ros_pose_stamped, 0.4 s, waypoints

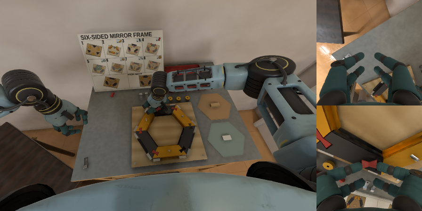R 457 -20 33, 15 9 -99, -52 86 0, 23, tips 19 -19 109, 19 20 109, -19 15 107, -19 -16 107. L 339 294 141, 0 0 -100, 87 -49 0, 21, tips 19 19 131, 19 -19 131, -19 -19 131, -19 19 131. Base. Head -5 58. Camera 122 -5 587, 53 -5 -85, -9 -100 0
right_pose: {position: {x: 0.4573, y: -0.0197, z: 0.0333}, orientation: {x: -0.268, y: 0.959, z: 0.022, w: 0.083}}
right_gripper: {position: 0.0231}
right_thumb: {thumb_x: 0.0186, thumb_y: -0.0194, thumb_z: 0.1088}
right_index: {index_x: 0.0186, index_y: 0.0200, index_z: 0.1086}
right_middle: {middle_x: -0.0186, middle_y: 0.0154, middle_z: 0.1071}
right_ring: {ring_x: -0.0186, ring_y: -0.0163, ring_z: 0.1071}
left_pose: {position: {x: 0.3394, y: 0.2936, z: 0.1408}, orientation: {x: -0.862, y: -0.507, z: -0.001, w: 0.000}}
left_gripper: {position: 0.0213}
left_thumb: {thumb_x: 0.0185, thumb_y: 0.0188, thumb_z: 0.1312}
left_index: {index_x: 0.0186, index_y: -0.0186, index_z: 0.1313}
left_middle: {middle_x: -0.0186, middle_y: -0.0191, middle_z: 0.1310}
left_ring: {ring_x: -0.0186, ring_y: 0.0192, ring_z: 0.1314}
base: {forward: 0.0000, left: 0.0000, turn_left: 0.000}
head: {pan: -0.088, tilt: 1.012}

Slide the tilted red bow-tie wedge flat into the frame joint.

right_pose: {position: {x: 0.4572, y: -0.0196, z: 0.0319}, orientation: {x: -0.268, y: 0.960, z: 0.022, w: 0.084}}
right_gripper: {position: 0.0225}
right_thumb: {thumb_x: 0.0186, thumb_y: -0.0199, thumb_z: 0.1088}
right_index: {index_x: 0.0186, index_y: 0.0210, index_z: 0.1090}
right_middle: {middle_x: -0.0186, middle_y: 0.0164, middle_z: 0.1070}
right_ring: {ring_x: -0.0186, ring_y: -0.0173, ring_z: 0.1070}
left_pose: {position: {x: 0.3396, y: 0.2935, z: 0.1407}, orientation: {x: -0.862, y: -0.507, z: -0.001, w: 0.000}}
left_thumb: {thumb_x: 0.0185, thumb_y: 0.0189, thumb_z: 0.1311}
left_index: {index_x: 0.0186, index_y: -0.0187, index_z: 0.1313}
left_middle: {middle_x: -0.0186, middle_y: -0.0192, middle_z: 0.1309}
left_ring: {ring_x: -0.0186, ring_y: 0.0193, ring_z: 0.1313}
base: {forward: 0.0001, left: 0.0000, turn_left: 0.000}
